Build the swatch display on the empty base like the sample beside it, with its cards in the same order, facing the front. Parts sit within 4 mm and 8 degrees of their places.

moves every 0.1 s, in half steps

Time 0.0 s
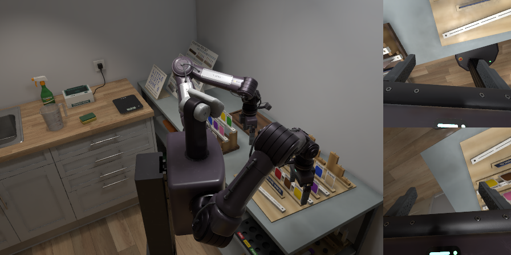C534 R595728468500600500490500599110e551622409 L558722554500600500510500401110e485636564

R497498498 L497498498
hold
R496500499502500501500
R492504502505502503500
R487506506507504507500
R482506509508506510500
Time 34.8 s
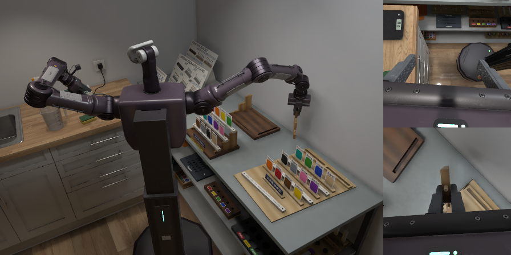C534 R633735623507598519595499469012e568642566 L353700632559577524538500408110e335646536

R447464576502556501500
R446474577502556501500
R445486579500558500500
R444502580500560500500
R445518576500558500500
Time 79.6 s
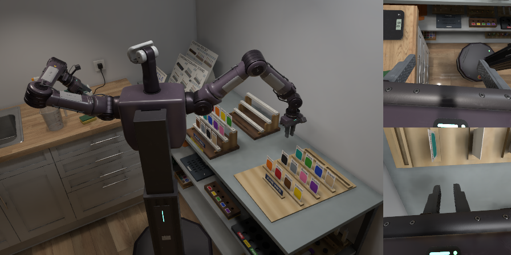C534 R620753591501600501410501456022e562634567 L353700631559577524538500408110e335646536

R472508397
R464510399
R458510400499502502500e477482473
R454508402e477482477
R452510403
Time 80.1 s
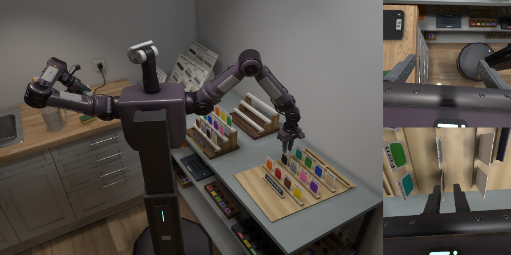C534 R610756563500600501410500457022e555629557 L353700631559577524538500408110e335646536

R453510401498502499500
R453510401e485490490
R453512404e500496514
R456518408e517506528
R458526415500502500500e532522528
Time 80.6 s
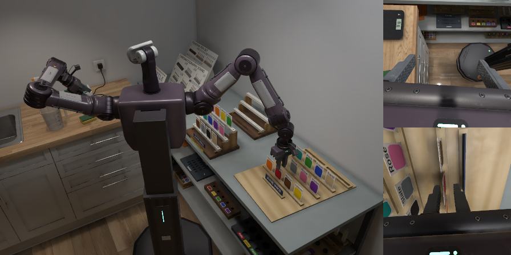C534 R597760537501600500409501458022e554628557 L353700631559577524538500408110e335646536

R471540435e541536515
R483552460
R492552480
R496542492
R497524498
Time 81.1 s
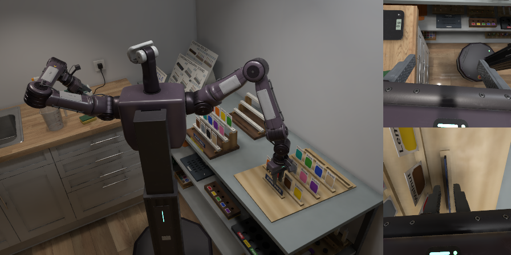C534 R592772526500600500409501459022e563638556 L353700631559577524538500408110e335646536

hold
hold
hold
hold
hold
R502500501
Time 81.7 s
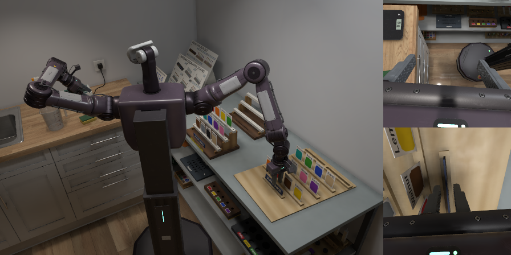C534 R592773526501600500409501459022e563638556 L353700631559577524538500408110e335646536

hold
hold
R498502499
R498516499
R500530500
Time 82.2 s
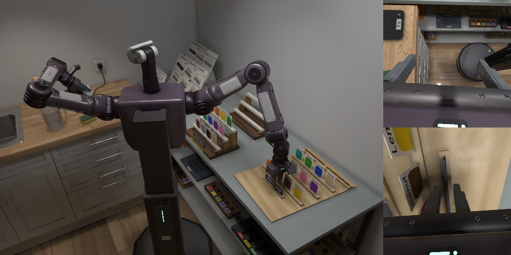C534 R592775526501600500409501459022e564639556 L353700631559577524538500408110e335646536

R503534499
R501532498501500503500
R500520500
hold
hold
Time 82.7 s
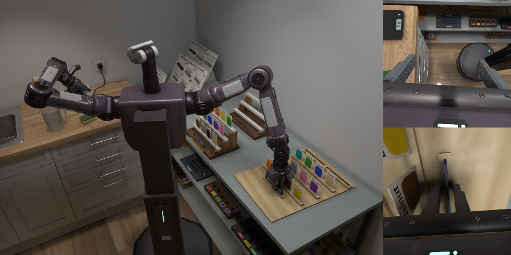C534 R592781527499600500409499459022e567645555 L353700631559577524538500408110e335646536

R498498499498500499478
hold
hold
hold
hold
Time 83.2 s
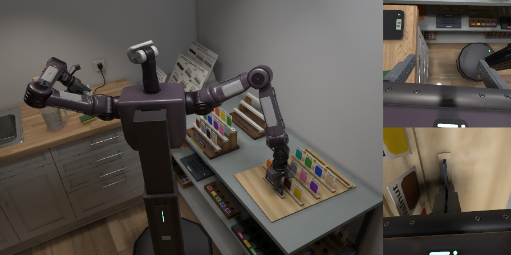C534 R592781526500600500409500459002e567645555 L353700631559577524538500408110e335646536

hold
R498496499
R498480499
R500456500
R501428503
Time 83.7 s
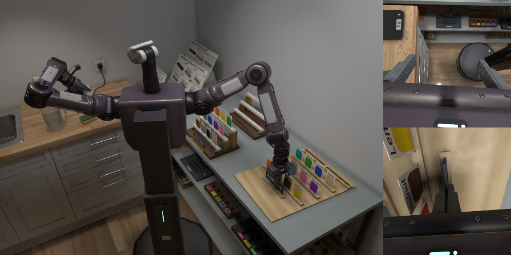C534 R592774526500600499409500459002e565641556 L353700631559577524538500408110e335646536

R502408508
R510408528e462444554
R519422551e477464581
R528456574502498501500e494488585
R535490588e499500559
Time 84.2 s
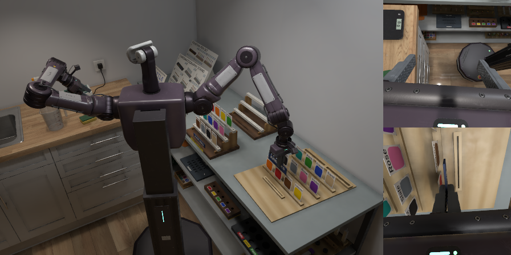C534 R597755540500600500409500458002e557628572 L352700631559577524538500408110e335646536

R533512594e501504534
R531520595
R521522595501498498500
R507518598
R494516599500498500500
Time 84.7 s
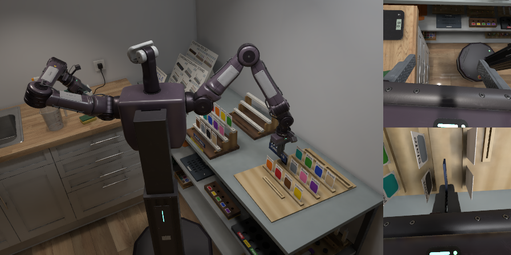C534 R602760567500600500410500457002e557629580 L353700631559577524538500408110e335646536

R485514598
R476512597
R470508595
R466508595503498499500
R464508594
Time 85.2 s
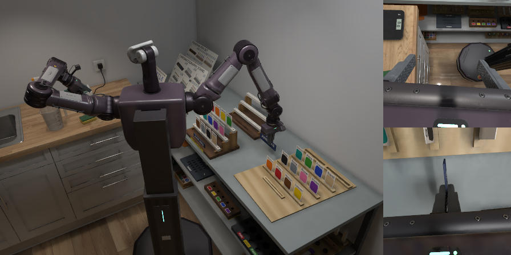C534 R595764595500600500410500456002e555628585 L353700631559577524538500408110e335646536

R464508594500498500500e503506509
R464508594e517514489
R466508595e529524478
R467508593502498501500e527528499
R467508593
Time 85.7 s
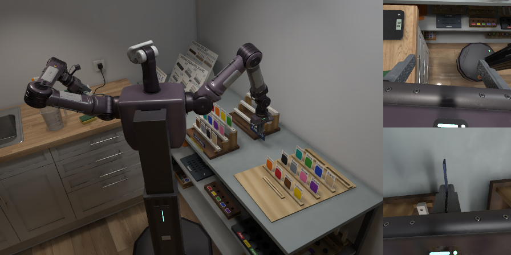C534 R585766622499600500411500455002e559633585 L353700631559577524538500408110e335646536

R466510595500498500500
R463508595
R463508595e503528553
R464508594501498498500e496528560
R464508594e492530562
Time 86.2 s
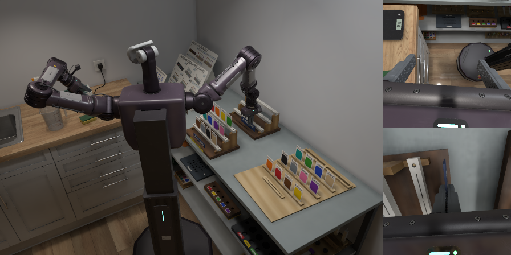C534 R575769649500600500411500454002e561641598 L353700632559577524538500408110e335646536

R465508592502498501500e487530563
R469512583e482530563
R479520553
R492526523
R499516504
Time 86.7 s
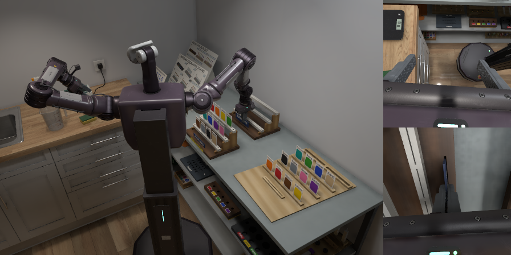C534 R569775664500600500412500453002e558648612 L353700632559577524538500408110e335646535

R499504497
hold
hold
hold
R501502498
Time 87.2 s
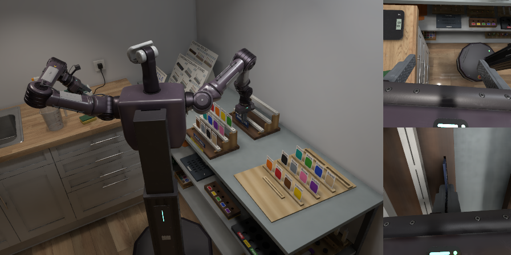C534 R569775664500600500412500453002e558649612 L353700632559577524538500408110e335646536

R502504497498500499500
R501506496
R499506497
R499508497
R501510498
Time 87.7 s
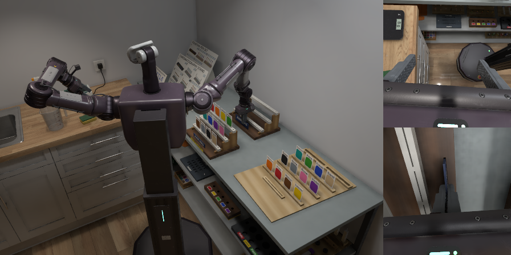C534 R569777664500600499412500453002e558650613 L353700631559577524538500408110e335646535

R501510498
R499510497
R499510497
R501508498
R501508498
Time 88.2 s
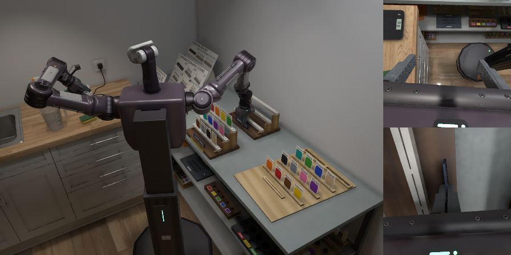C534 R570780664500600499412500453002e559652614 L353700631559577524538500408110e335646535

R499510497
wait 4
R501502498500500500520
hold
hold
hold
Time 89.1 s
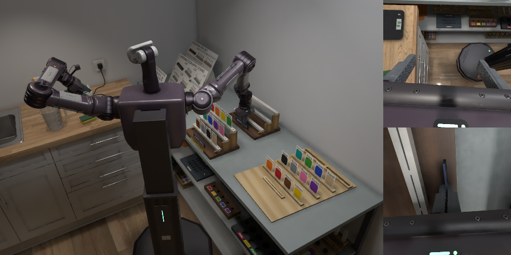C534 R569781664500600499412500453003e559653615 L353700631559577524538500408110e335646536

hold
hold
R499498497
hold
R499486497
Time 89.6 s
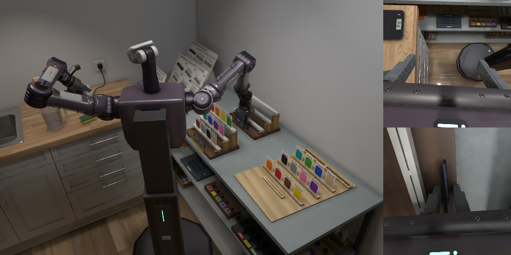C534 R569781664500600499412500453022e559653615 L353700631559577524538500408110e335646535

R501466498
R506450487500500500497
R513440466e502454458
R525452440e508456445
R537478416e515470441
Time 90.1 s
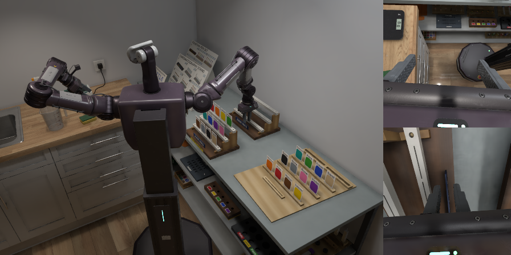C534 R574769655500600500412500453021e560644605 L353700631559577524538500408110e335646535

R540498404500502500500e517480442
R541502402e512482446
R543502403500502500500e506482451
R543500403e501482455
R541500402e498482460
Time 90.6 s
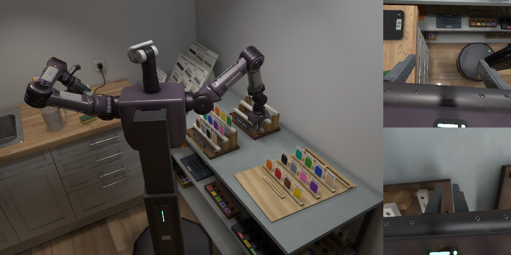C534 R585769628500600500411500454019e563638589 L353700631559577524538500408110e335646536

R539498401500502500500e494482465
R536496399e492482468
R533494400e490482472
R530492400500502500500e491484474
R529488399
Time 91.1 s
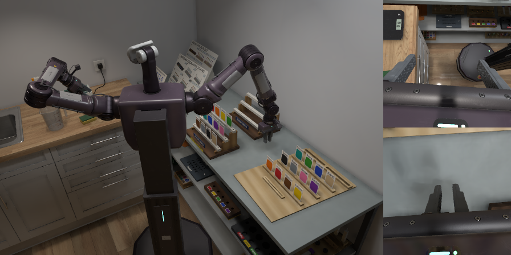C534 R595768601500600500410500456019e560633580 L353700631559577524538500408110e335646536

R523486397
R520484398
R515482397500502500500
R514478396
R513478398500502500500e488490485
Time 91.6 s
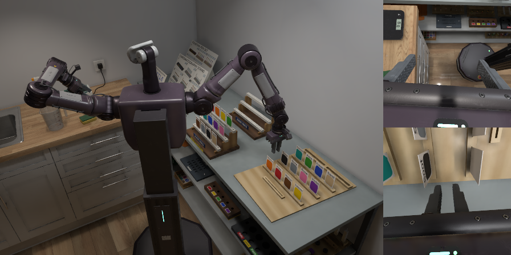C534 R600763572500600501410500457019e557629572 L353700631559577524538500408110e335646536

R511476397
R511476397498502499500
R510476398
R508476397500502500500
R508476397e504504479
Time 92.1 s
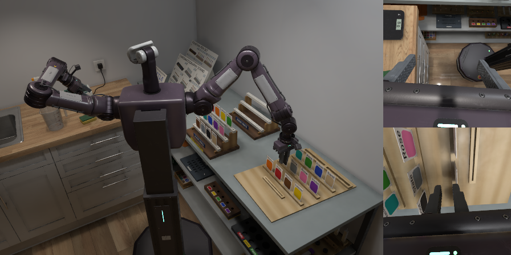C534 R603756544500600500409500458019e555628566 L353700631559577524538500408110e335646536

R509486407e516514494
R508502426e523524494
R505518453
R503530478
R499526490
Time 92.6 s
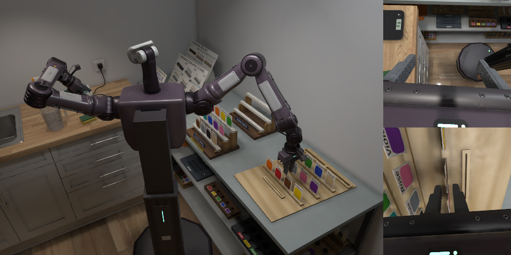C534 R604760530500600501409500458019e561633563 L353700631559577524538500408110e335646536

R499512497
hold
hold
hold
hold
R500514500500502500500
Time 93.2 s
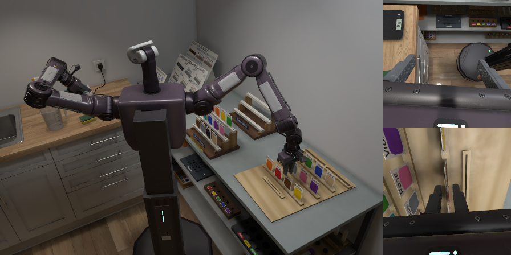C534 R604761530500600500409500458019e561634563 L353700631559577524538500408110e335646536

R500530500
R498538499
R499534497
R500520500
hold
